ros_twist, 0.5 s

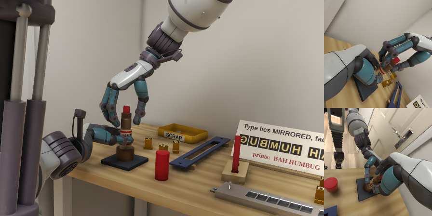R 517 177 130, 0 -1 -100, -71 70 0, 40, tips 21 28 153, 34 88 155, 9 89 155. L 510 183 77, 83 -53 -17, -53 -85 1, 27, tips 21 -33 153, 29 -80 155, 5 -81 155. Base. Camera -330 -309 366, 90 40 -20, 41 -91 5

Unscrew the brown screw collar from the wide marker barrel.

right_twist: {linear: {x: 0.000, y: 0.003, z: 0.001}, angular: {x: 0.01, y: 0.01, z: -1.97}}
right_gripper: {position: 0.040}
right_thumb: {thumb_x: 0.000, thumb_y: 0.000, thumb_z: 0.000}
right_index: {index_x: 0.000, index_y: 0.000, index_z: 0.000}
right_middle: {middle_x: 0.000, middle_y: 0.000, middle_z: 0.000}
left_twist: {linear: {x: 0.000, y: 0.000, z: 0.000}, angular: {x: 0.00, y: 0.00, z: 0.00}}
left_gripper: {position: 0.012}
left_thumb: {thumb_x: 0.000, thumb_y: 0.000, thumb_z: 0.000}
left_index: {index_x: 0.000, index_y: 0.000, index_z: 0.000}
left_middle: {middle_x: 0.000, middle_y: 0.000, middle_z: 0.000}
cmd_vel: {linear: {x: 0.000, y: 0.000}, angular: {z: 0.000}}
